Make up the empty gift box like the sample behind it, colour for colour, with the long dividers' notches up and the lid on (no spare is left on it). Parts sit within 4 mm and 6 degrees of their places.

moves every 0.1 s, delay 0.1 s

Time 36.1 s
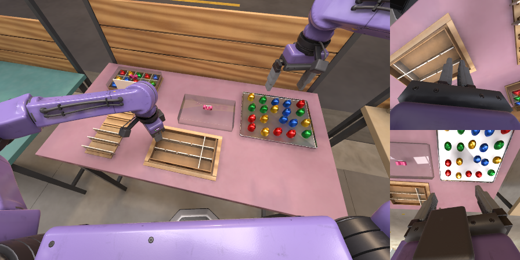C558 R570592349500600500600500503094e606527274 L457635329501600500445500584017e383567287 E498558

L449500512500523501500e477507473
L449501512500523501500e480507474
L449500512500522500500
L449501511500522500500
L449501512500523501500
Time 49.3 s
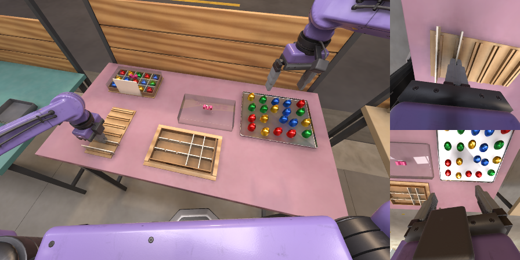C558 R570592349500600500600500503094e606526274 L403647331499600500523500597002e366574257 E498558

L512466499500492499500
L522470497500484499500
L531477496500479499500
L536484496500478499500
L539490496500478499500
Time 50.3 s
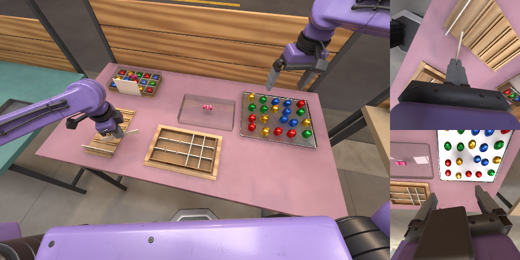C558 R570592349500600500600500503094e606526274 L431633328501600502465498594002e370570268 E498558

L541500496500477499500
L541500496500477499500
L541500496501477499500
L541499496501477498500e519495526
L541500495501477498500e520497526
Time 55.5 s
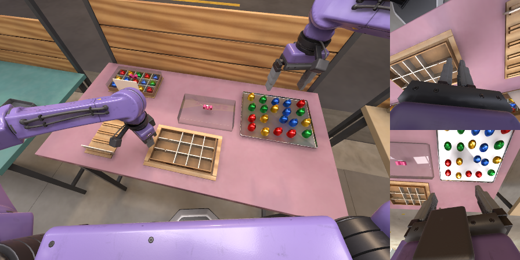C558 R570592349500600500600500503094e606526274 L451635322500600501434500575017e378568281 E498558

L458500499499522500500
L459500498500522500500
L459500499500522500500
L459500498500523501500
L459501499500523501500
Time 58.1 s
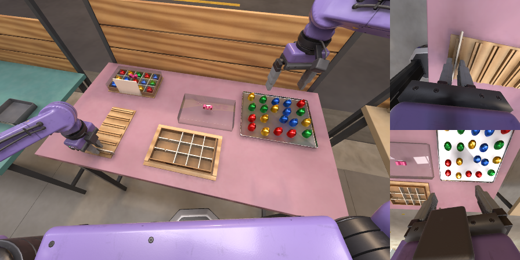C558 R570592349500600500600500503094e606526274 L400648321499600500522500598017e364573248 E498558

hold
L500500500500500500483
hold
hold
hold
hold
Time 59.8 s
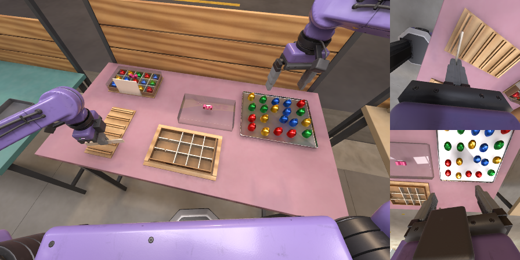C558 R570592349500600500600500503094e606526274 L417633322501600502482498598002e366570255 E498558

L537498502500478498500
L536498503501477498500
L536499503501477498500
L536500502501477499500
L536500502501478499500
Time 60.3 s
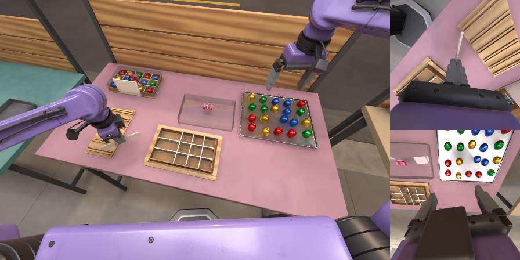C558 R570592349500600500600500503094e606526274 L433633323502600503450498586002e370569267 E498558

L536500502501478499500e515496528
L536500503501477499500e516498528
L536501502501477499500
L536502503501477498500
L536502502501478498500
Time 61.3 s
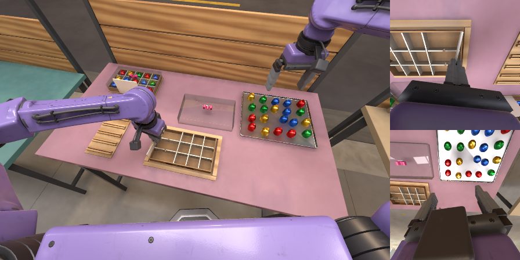C558 R570592349500600500600500503094e606526274 L465636325501600506406499533002e389566292 E498558

L514514500500491499500
L506510500500496499500
L502505500
hold
hold
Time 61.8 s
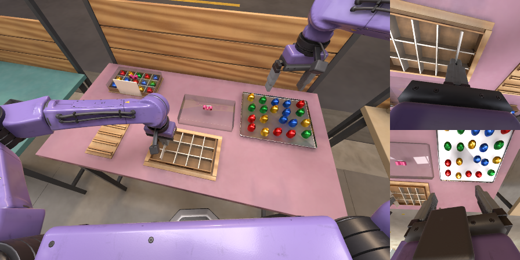C558 R570593349500600500600500503094e606527274 L470641325501600507402500522002e392568294 E498558

hold
L500503500
L500506500
L500508499
L499507498
L499506498499500500500
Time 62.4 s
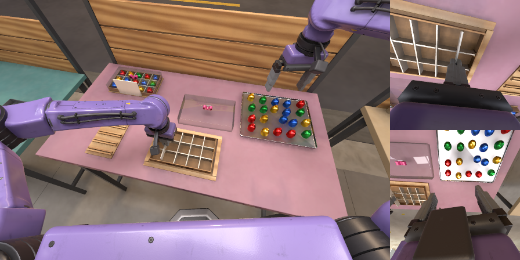C558 R570593349500600500600500503094e606527274 L470643325501600507402500522002e392569295 E498558

L499507499498500500500
L500510500496500501500
L500512500495500501500
L500513500496500501500
L500511500497500500500
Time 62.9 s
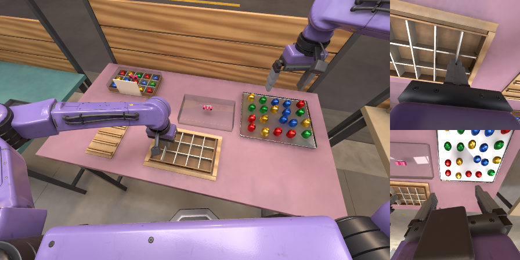C558 R570593349500600500600500503094e606527274 L470647325500600502402500522002e394570296 E498558

L500508500
hold
hold
hold
L500501500501500500515
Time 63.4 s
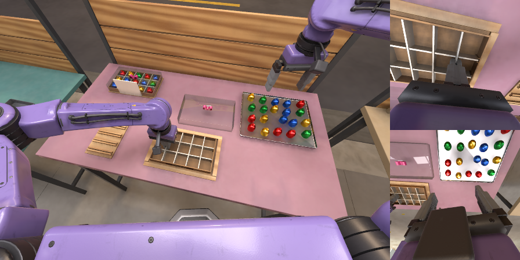C558 R570593349500600500600500503094e606527274 L470649325500600500403500522002e394571296 E498558

hold
hold
hold
L500493500e500501499
L500480501
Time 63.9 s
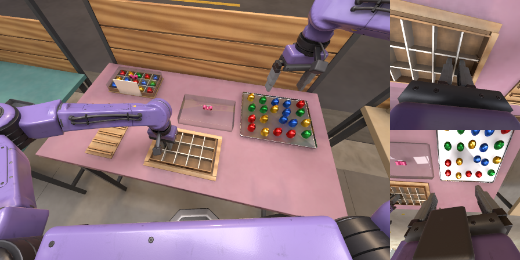C558 R570593349500600500600500503094e606527274 L470649325500600500403500522017e394571296 E498558

L499466502500503500500
L498456503500510500500
L497453504500517500500e496481495
L495452508500521500500e497483495
L492453514499522501500e496485495
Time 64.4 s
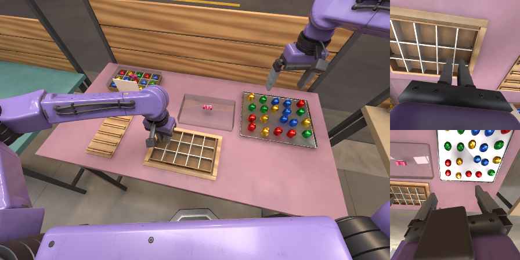C558 R570592349500600500600500503094e606527274 L469633326501600501406500535017e392563294 E498558

L488456519499522501500e498487496
L485461525500522500500e499490497
L482467530500522500500e499494498
L479474535500522500500e500499500
L476481538500522501500e503503503
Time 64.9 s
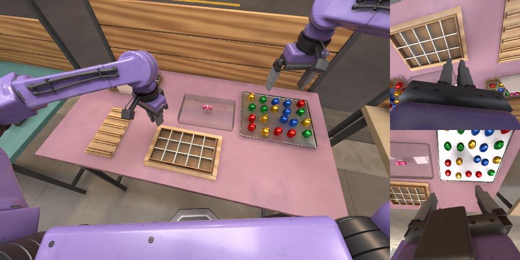C558 R570592349500600500600500503094e606526274 L463614337501600500424500565017e391559293 E498558

L475488541500521501500e505505505
L474494542500521501500e506508506
L474497543500522500500e508510508
L474500542501522500500e509512509
L474500543501522500500e512510510
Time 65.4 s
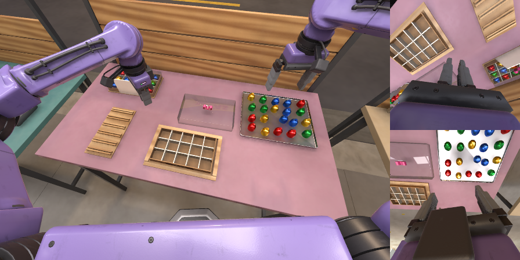C558 R570592349500600500600500503094e606526274 L452610355500600499450501586017e394563296 E498558

L474501543501522500500e514510510
L474501543501522500500e519510514
L474500543501522501500
L475500542501521501500
L476500541501520501500
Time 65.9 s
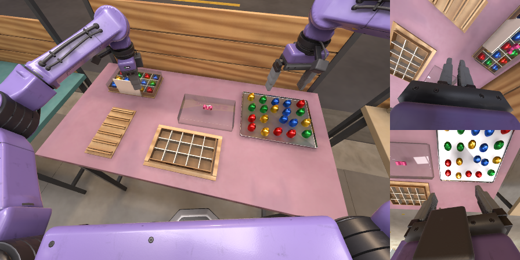C558 R570592349500600500600500503094e606527274 L440610374500600499482501598017e403567301 E498558

L479501535501517501500
L484501528502514500500
L490500518502509500500
L494500509
L498500503501501501500
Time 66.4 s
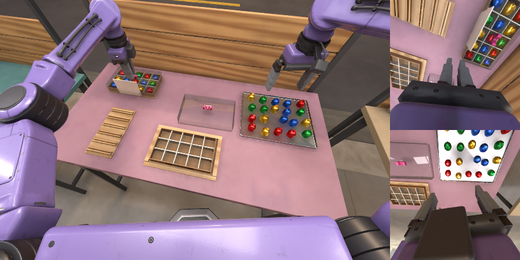C558 R570592349500600500600500503094e606527274 L433610387501600499504501600017e414567306 E498558

hold
hold
hold
R500501500
R498503500
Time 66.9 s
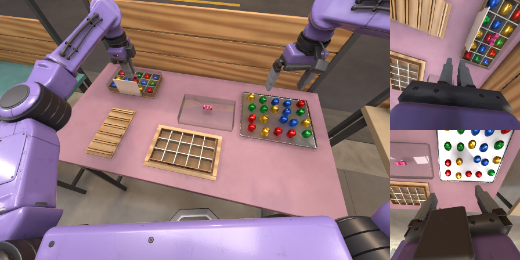C558 R570592349500600500600500503094e606527274 L433611387500600500505500600017e414567306 E498558

R495509500499499499500e500506506 L500499500
R491516500498498499500e502512511
R487523500497498499500e503518516
R484529500497498499500e505523519
R482534499497499499500e506529521
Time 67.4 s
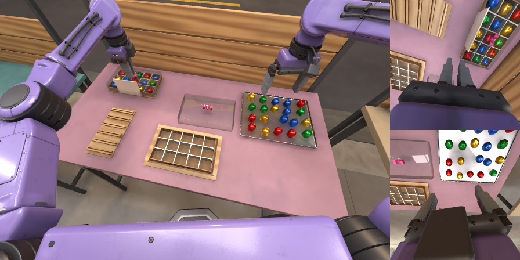C558 R567598349501600497600499505094e607532279 L433610387500600500505500600017e415566306 E498558

R481538499498499500500e507534521
R481540498498500500500e508539520
R482541497499501501500e509542517
R485540497500503501500e510545514
R489539497501505502500e510547510
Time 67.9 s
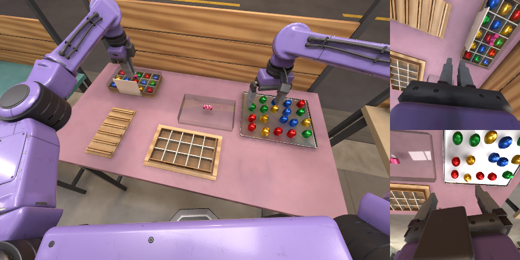C558 R558616349502600494600498506094e610549288 L433610387500600500505500600017e415566306 E498558

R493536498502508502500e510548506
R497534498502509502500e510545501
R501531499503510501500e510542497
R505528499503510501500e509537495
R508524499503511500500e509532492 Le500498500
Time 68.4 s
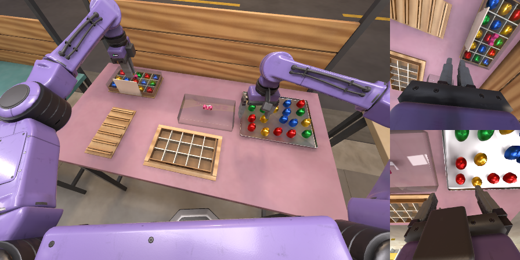C558 R556631348499600496600500493094e614568288 L433610387500600500505500600017e414566306 E498558

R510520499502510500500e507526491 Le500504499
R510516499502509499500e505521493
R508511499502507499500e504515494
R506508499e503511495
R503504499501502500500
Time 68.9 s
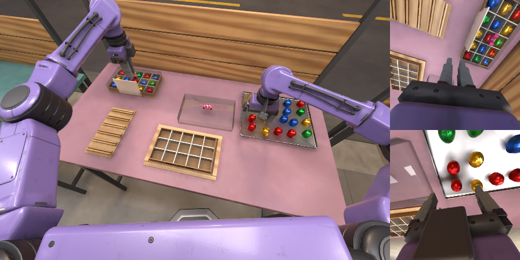C558 R560639348500600499598500479094e616577285 L433610387500600500505500600017e415567306 E498558

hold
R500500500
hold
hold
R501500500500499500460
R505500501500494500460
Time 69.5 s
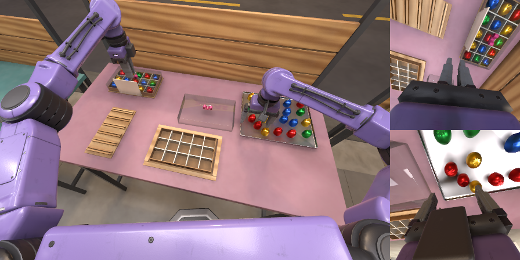C558 R561640348500600500598500479094e617578285 L433610387500600500505500600017e415567306 E498558

R510500503500488500460
R513500504500484500477
R514500504500484500500 L500500500
R513500504500487500500
R512500504500490500500
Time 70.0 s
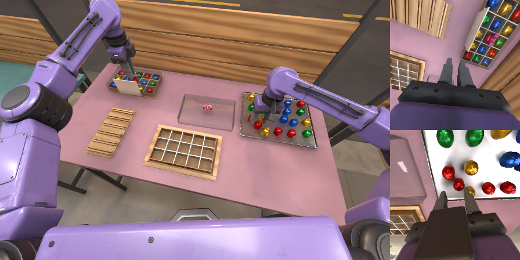C558 R566640349500600500600500499042e618578283 L433610387500600500505500600017e415567306 E498558

hold
hold
R501499500
hold
hold
R500510501
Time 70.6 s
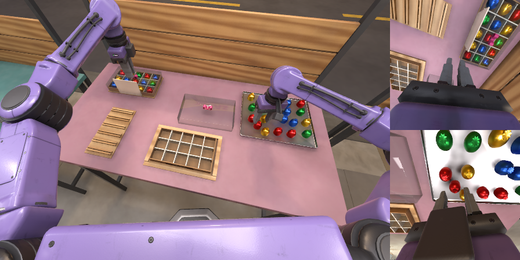C558 R568640350500600500600500504042e618578283 L433610387500600500505500600017e415567306 E498558

R500520501
R500524501
R500519501e498509501
R500512500
hold
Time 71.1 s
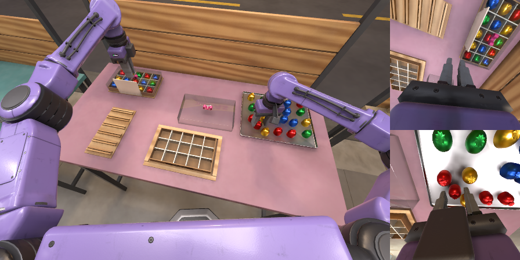C558 R568647350500600500600500504042e617581283 L433610387500600500505500600017e415567306 E498558

hold
hold
R501499500500500500485
hold
hold
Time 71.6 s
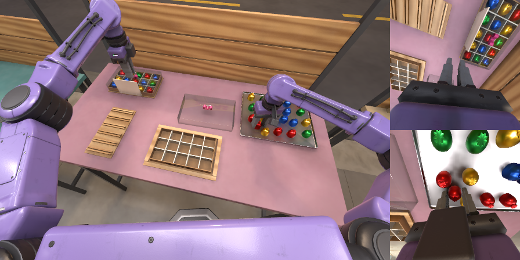C558 R568648350500600500600500504030e618581283 L433610387500600500505500600017e415567306 E498558

R500500500
hold
R499500500500500500495
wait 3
R500487500
R498474500
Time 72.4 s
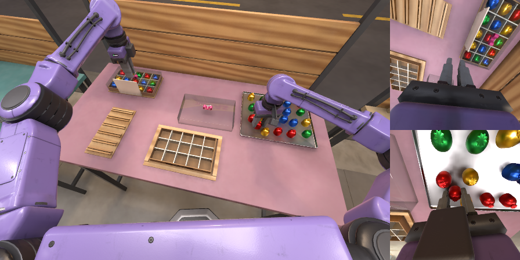C558 R568647350500600500600500504030e618580283 L433610387500600500505500600017e415567306 E498558

R486463498500501500500
R471462496500503499500e492489512
R454469494500504499500e485491520
R443480493500504500500e478494526
R437490492500504500500e473496529
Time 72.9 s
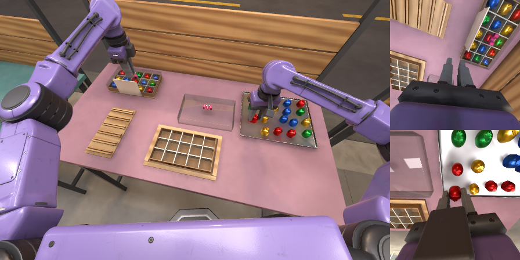C558 R554632349500600500600500500030e613575289 L433610387500600500505500600017e415567306 E498558

R435495492500504500500e469496530
R435498492500505500500e465499530
R435499492500505501500
R435500492500505501500
R435500492500504501500e455496526
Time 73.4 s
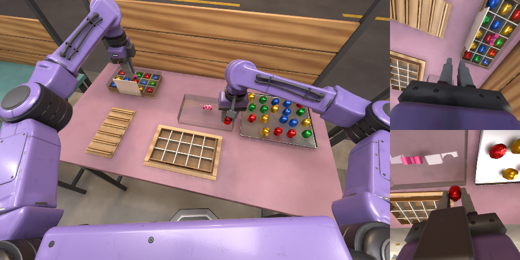C558 R525632345501600500600499492030e597574303 L433610387500600500505500600017e415567306 E498558

R435500492500504500500e451498524
R435500492500504500500e451500520
R435500492501504501500e449498517
R435500492501504501500e445497514
R435501492501505501500e444499510
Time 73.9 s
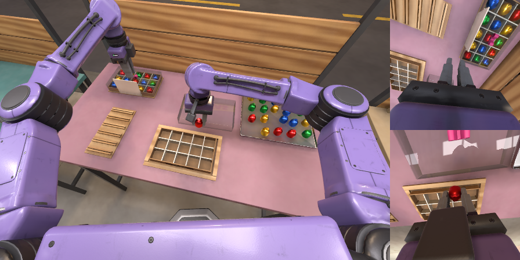C558 R496632342501600500599499486030e574573312 L433610387500600500505500600017e415567306 E498558

R435503492500505501500e442500506
R436507492501505501500e440503502
R440511493501504501500e444508497
R455521495
R473530497501502501500
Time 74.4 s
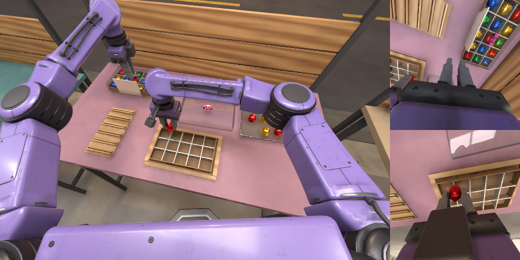C558 R470637338501600499598499479030e549576312 L433611387500600500505500600017e415567306 E498558

R489532499
R498525500
R501514501
hold
hold
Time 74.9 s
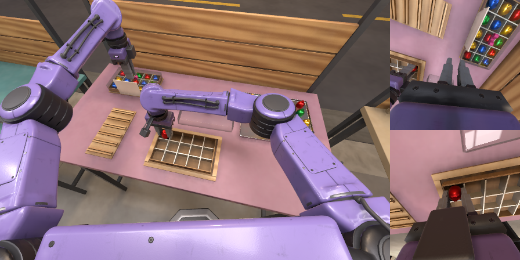C558 R466647338500600500598500478030e545580311 L433611387500600500505500600017e414568306 E498558

hold
hold
R500500500500500500510
R500500500500500500507
hold
hold
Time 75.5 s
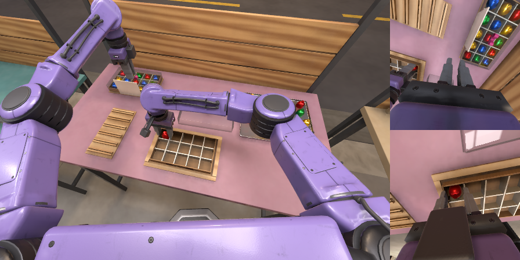C558 R467647338500600500598500478037e545580311 L433611387500600500505500600017e414568306 E498558

R501498500
R503487501
R508475503500500500505
R524471509e524485505
R542476515e539490505
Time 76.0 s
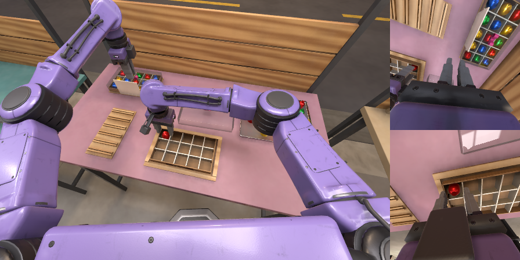C558 R470640339500600501598500478042e549576312 L433611387500600500505500600017e415568306 E498558

R556484521e548494504
R562490523e550496501
R563496523e551498497
R562498523e548501494
R562500523e545501492
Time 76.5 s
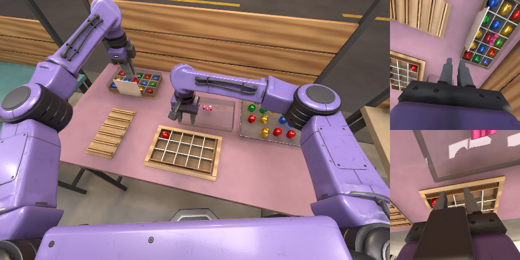C558 R495636349500600501598501478042e571575312 L433611387500600500505500600017e414568306 E498558

R562500523e542501490
R563500523e540503488
R563500523e535503488
R562501523e532503487
R562500523e529502487
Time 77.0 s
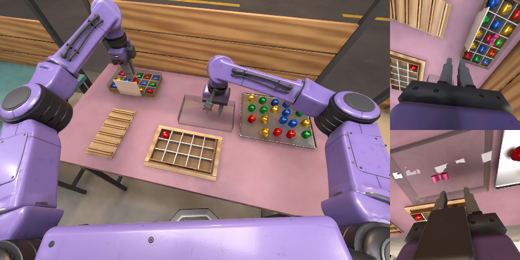C558 R523636359500600500598500478042e589576307 L433612387500600500505500600017e414568306 E498558

R562500523e527503486
R562500523e524501487
R562501523e521502487
R561503522e517503489
R557506521e513503491
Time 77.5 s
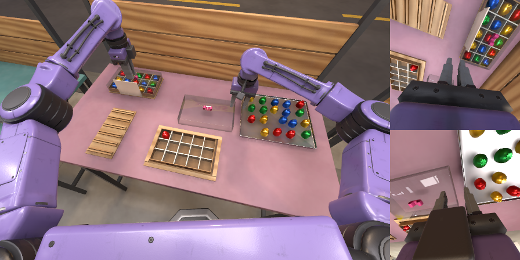C558 R551636370500600500598500478042e599577301 L433612387500600500505500600017e414568306 E498558

R551509519e509505493
R538512514
R525513509500500500500
R512510504
hold
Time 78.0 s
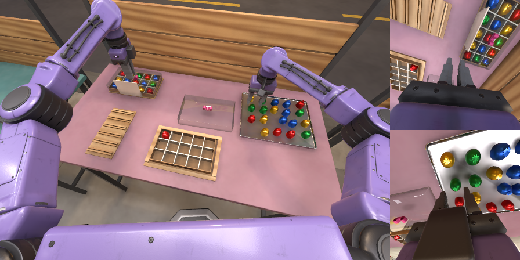C558 R567641375499600500598500478042e602579299 L433612387500600500505500600017e414568306 E498558

hold
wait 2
R499510500
R499519501
R499524501
R499519501
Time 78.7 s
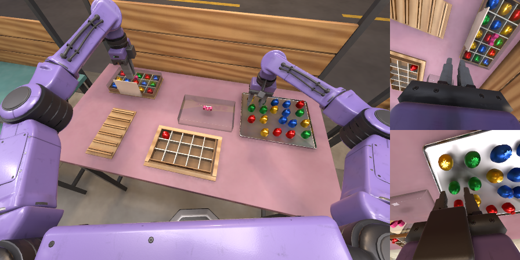C558 R567645376500600500598500478042e601581300 L433612387500600500505500600017e414568306 E498558

R500511500
hold
hold
R500500500
R500500500500500500484
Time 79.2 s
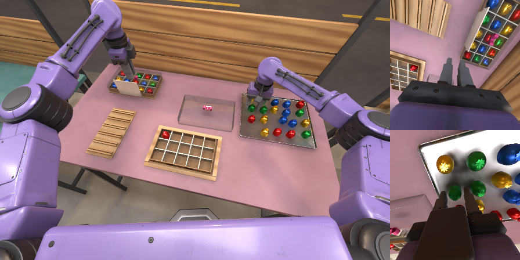C558 R567649376500600500598500478042e600582300 L433612387500600500505500600017e414568306 E498558

hold
hold
hold
R500500500500500500493
R500500500500500500504
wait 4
R500487500e501498500
R498475499e502492501
R487463494e504487499
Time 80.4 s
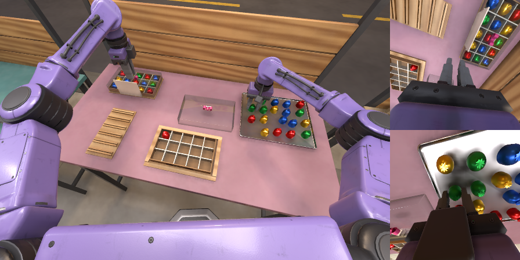C558 R567647376500600500598500478032e601581299 L433612387500600500505500600017e414568306 E498558

R473461487e501485502
R458468480e498488503
R448479475
R442490472
R441496471e487495509
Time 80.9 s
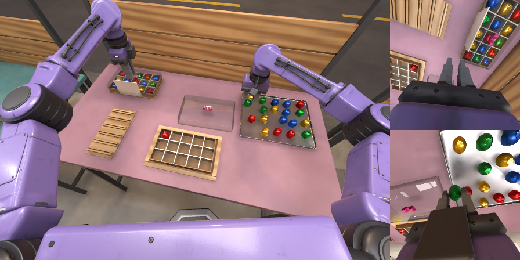C558 R552634369500600501598500478032e600576301 L433611387500600500505500600017e414568306 E498558

R441498471e483497511
R441499471e480498512
R440499471e475497514
R440500471e474497513
R441500471e470496514
